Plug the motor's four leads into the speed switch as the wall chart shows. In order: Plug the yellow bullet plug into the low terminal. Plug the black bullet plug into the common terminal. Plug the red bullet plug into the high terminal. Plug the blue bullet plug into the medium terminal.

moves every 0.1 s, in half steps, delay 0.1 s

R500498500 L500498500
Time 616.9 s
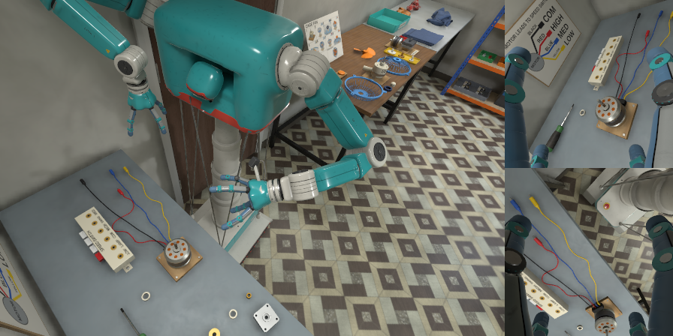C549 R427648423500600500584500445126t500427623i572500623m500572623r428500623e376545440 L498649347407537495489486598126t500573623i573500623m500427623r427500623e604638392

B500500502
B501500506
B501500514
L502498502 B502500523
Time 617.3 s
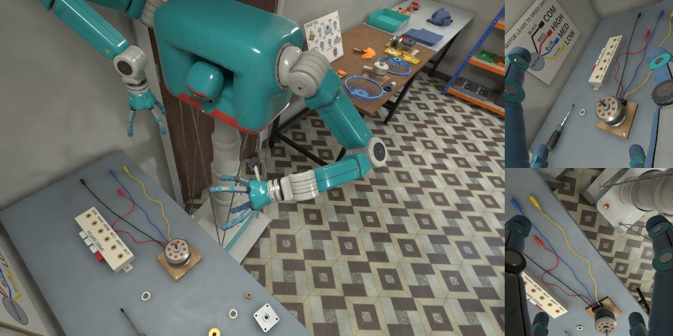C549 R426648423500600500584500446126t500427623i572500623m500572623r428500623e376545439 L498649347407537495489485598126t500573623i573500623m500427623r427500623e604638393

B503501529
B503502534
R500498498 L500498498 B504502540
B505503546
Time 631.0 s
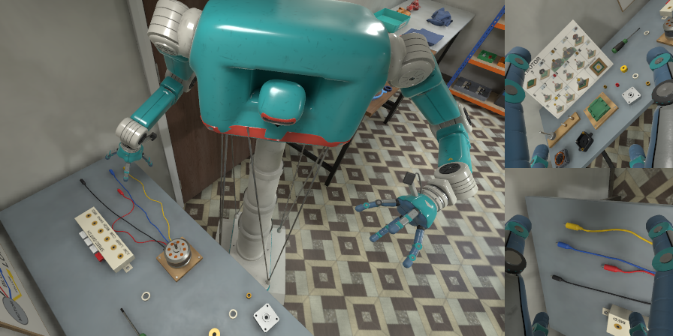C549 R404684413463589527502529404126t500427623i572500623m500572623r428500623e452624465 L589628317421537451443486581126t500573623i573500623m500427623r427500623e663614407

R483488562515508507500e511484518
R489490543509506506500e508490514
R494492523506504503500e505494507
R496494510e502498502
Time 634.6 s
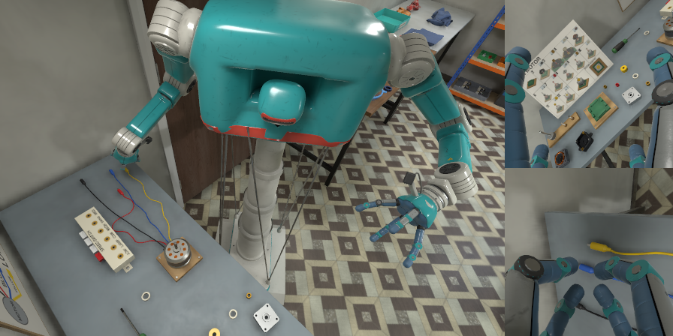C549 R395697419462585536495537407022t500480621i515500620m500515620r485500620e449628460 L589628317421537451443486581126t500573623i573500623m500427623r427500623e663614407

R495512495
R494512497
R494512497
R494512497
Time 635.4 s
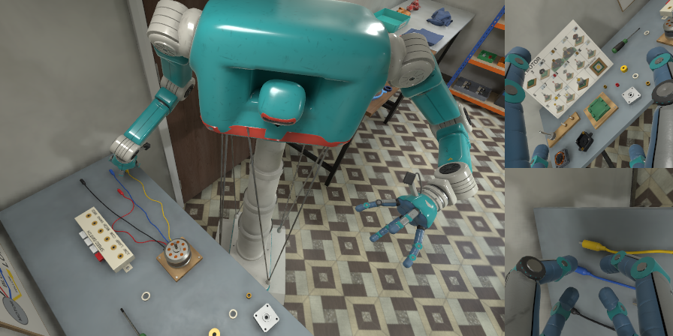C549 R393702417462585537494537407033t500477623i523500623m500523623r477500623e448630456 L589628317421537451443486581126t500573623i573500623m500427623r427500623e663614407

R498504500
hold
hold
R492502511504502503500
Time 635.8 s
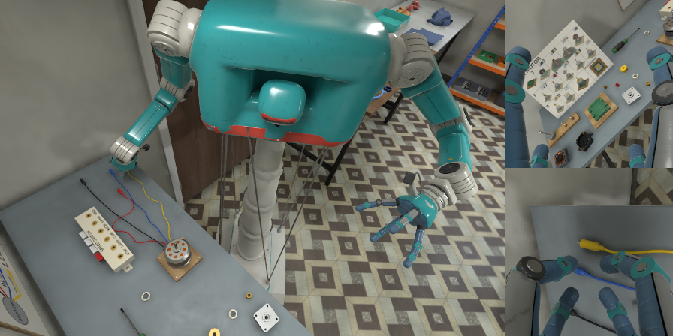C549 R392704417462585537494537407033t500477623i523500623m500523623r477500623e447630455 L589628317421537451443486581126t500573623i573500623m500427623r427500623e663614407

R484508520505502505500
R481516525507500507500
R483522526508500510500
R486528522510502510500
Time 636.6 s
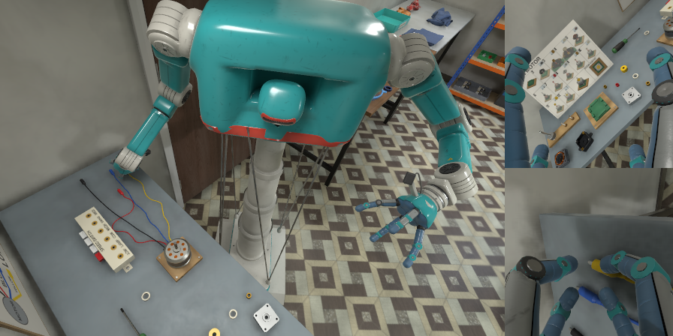C549 R386715425453575547487547413033t500477623i523500623m500523623r477500623e446634449 L589628317421537451443486581126t500573623i573500623m500427623r427500623e663614407

R500514500t500505500i497500501m500497501r503500501
R500508500t500506500i496500501m500496501r504500501
R502508500t500506500i496500501m500497501r505500500
R500508502t500506500i496500501m500496501r506500500
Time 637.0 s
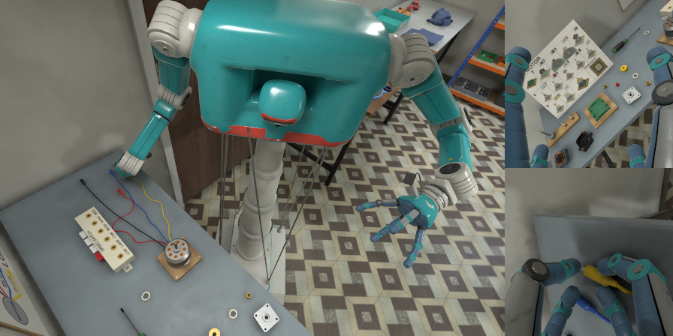C549 R387717424453574547487547413022t500482623i518500623m500517622r480500624e445634448 L589628317421537451443486581126t500573623i573500623m500427623r427500623e663614407

R500508502t500506500i496500501m500497501r506500500
Rt500506500i502500501m500503501r506500500
Rt500506499i503500500r506500499
Rt500506499r506500499
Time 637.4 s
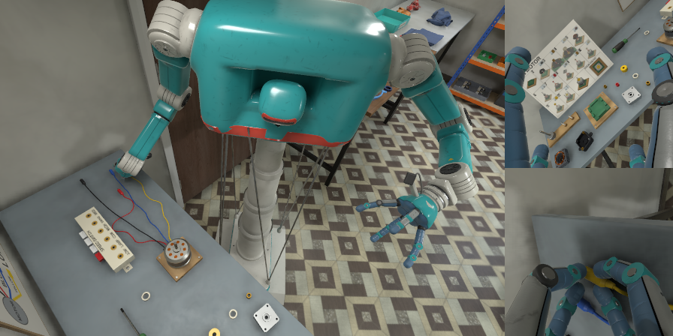C549 R387717424453574547487547413013t500489623i515500623m500515622r486500624e445634448 L589628317421537451443485581126t500573623i573500623m500427623r427500623e663614407

Rt500505500m500503501r506500500
Rt500504500r505500500
Rt500504500r505500499
Rt500500499r506500499
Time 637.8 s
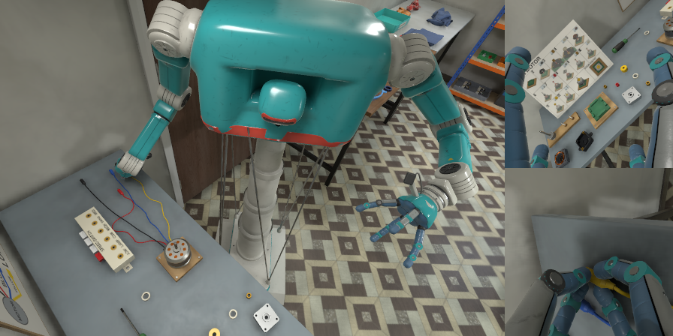C549 R386717424453574547487547413008t500494624i516500622m500515622r491500624e445634448 L589628317421537451443485581126t500573623i573500623m500427623r427500623e663614407

Rt500507496i493500497m500494497r511500494
Rt500519487i477500486m500478486r527500480
Rt500528477i465500472m500466473r537500463
Rt500528474i464500468m500464469r538500458
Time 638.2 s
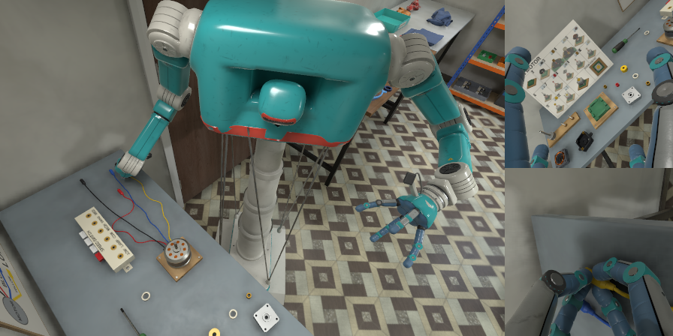C549 R386717425452574547487547413004t500496622i513500621m500513620r493500623e445634448 L589628317421537451443486581126t500573623i573500623m500427623r427500623e663614407

Rt500527475r538500459
Rt500526477m500465469r537500460
R502500498
R503492496
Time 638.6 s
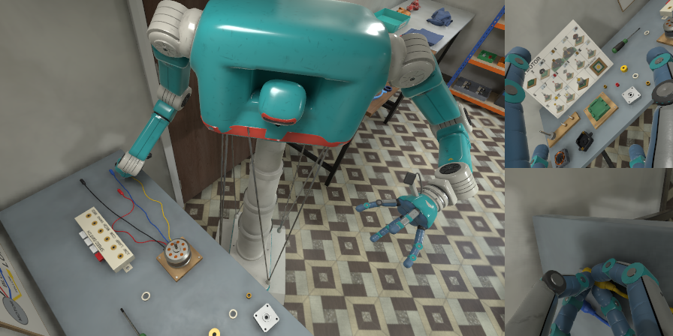C549 R386717425452574548487548413002t500498620i512500621m500513621r494500622e445634448 L589628317421537451443486581126t500573623i573500623m500427623r427500623e663614407

R506478491494502497500
R509464485487506496500t500522481i468500473m500467473r535500465
R513458474479510492500t500517487i475500481m500474481r529500475
R515454460474512487500
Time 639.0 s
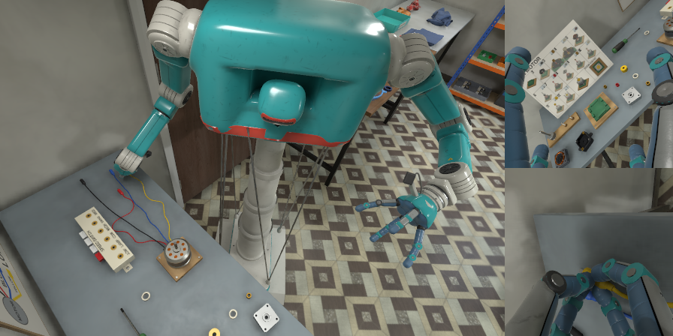C549 R388712422456578544486542410002t500498620i512500621m500513621r494500622e447633450 L589628317421537451443486581126t500573623i573500623m500427623r427500623e663614407

R519454447470512487500
R523458435470514487500
R527464426468514486500
R528472420468514486500
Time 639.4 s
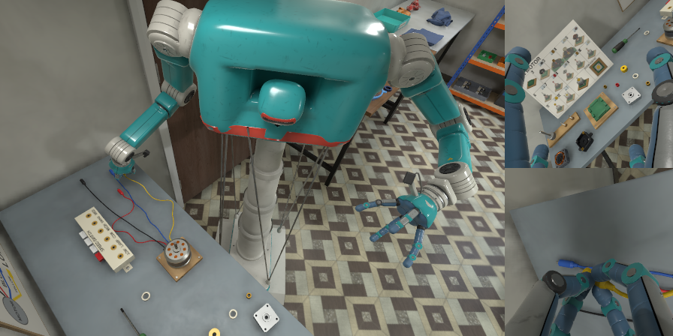C549 R393703409468590528480523405002t500498620i512500621m500513621r494500623e449633452 L589628317421537451443486581126t500573623i573500623m500427623r427500623e663614407

R528478420470514487500
R527480417469512489500
R527484417468512488500
R527488417468514486500
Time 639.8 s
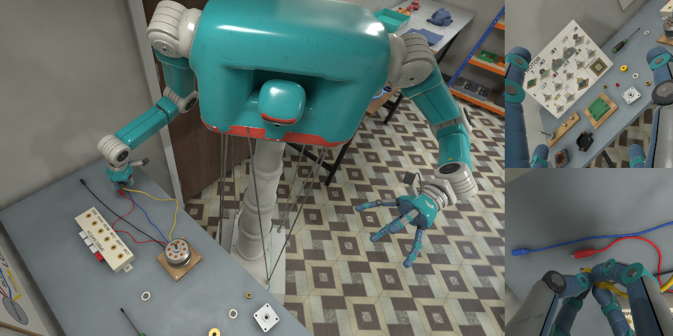C549 R400699391479597509472503404002t500498620i512500621m500513621r494500623e451636447 L589628317421537451443486581126t500573623i573500623m500427623r427500623e663614407

R527492417468514486500
R526494419470514487500
R527498417468514486500
R525500417468512486500
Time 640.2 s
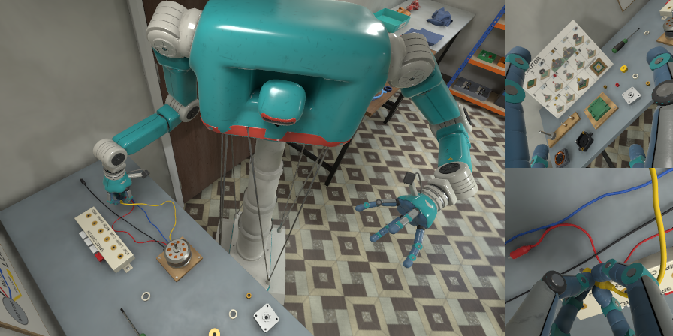C549 R406697370490598484460482410002t500498620i512500621m500513621r494500623e455640437 L589628317421537451443486581126t500573623i573500623m500427623r427500623e663614407

R525502417468512488500
R524504419469514489500e524514457
R525506417470514487500e524512455
R523510415468514486500e520510457
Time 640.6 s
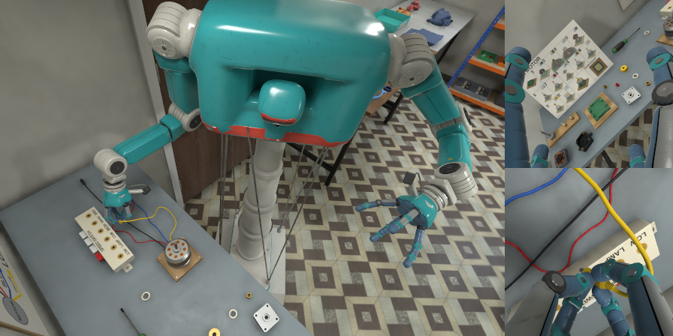C549 R412698352497593462449466421002t500498620i512500621m500513621r494500623e459643428 L589628317421537451443486581126t500573623i573500623m500427623r427500623e663614407

R519514424468512488500e517506462
R516514434469512489500e513506470
R514514446470514487500t500519485i473500479m500472479r531500472
R509514457468514486500t500517487i475500482m500474482r530500475
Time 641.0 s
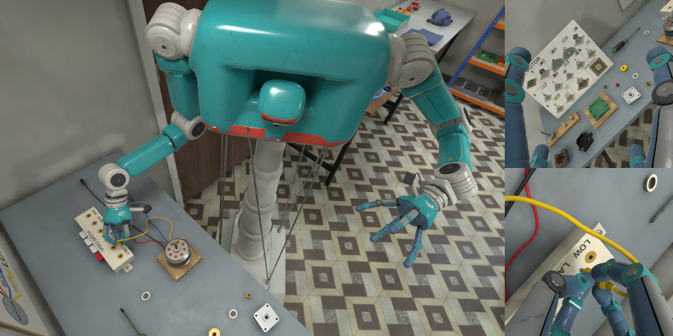C549 R415701336501581442438455436002t500498620i512500621m500513621r494500623e462645421 L589628317421537451443485581126t500573623i573500623m500427623r427500623e663614407

R505512468471512489500i475500481m500474481
R501508482477510492500
R502504490485506493500
hold
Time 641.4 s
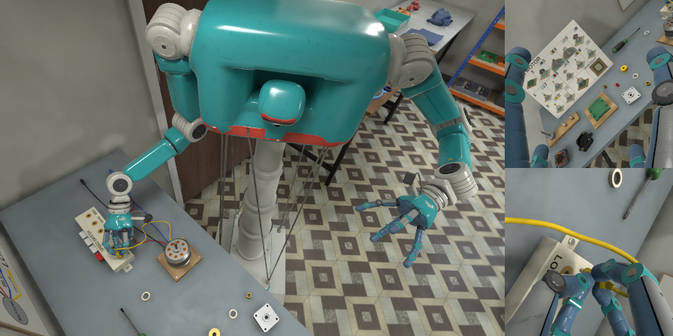C549 R416703331502570429431450449002t500498620i512500621m500513621r494500623e463645420 L589628317421537451443486581126t500573623i573500623m500427623r427500623e663614407

R498498500498502500500
hold
hold
R495498505502498498500
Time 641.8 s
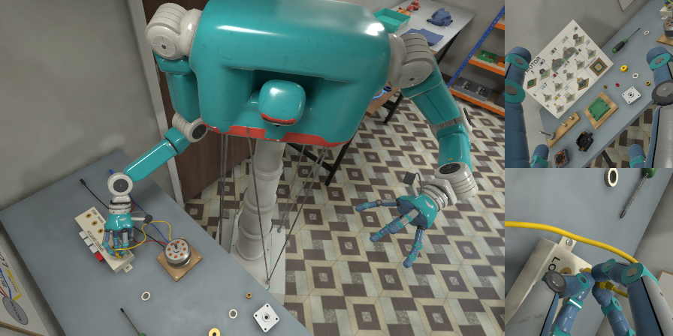C549 R416703331501569428430449450002t500498620i512500621m500513621r494500623e463645420 L589628317421537451443486581126t500573623i573500623m500427623r427500623e663614407

R488496508507498497500
R482496509507500495500
R484496507507500495500
R491498507
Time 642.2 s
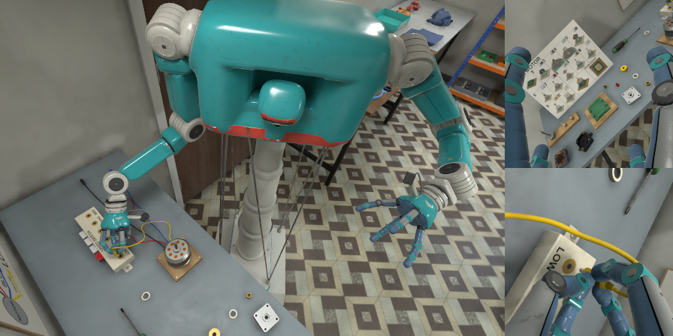C549 R413703332504572431429453447002t500498620i512500621m500513621r494500623e461645420 L589628317421537451443486581126t500573623i573500623m500427623r427500623e663614407

hold
hold
hold
hold
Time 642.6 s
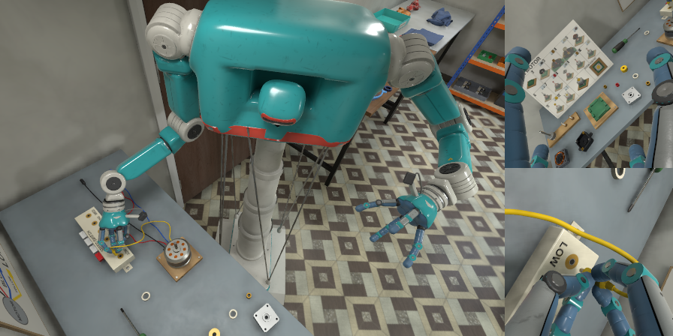C549 R413703333504573432429454446002t500498620i512500621m500513621r494500623e459645420 L589628317421537451443486581126t500573623i573500623m500427623r427500623e663614407

R506504501
R510510504
R510510504
R504506503
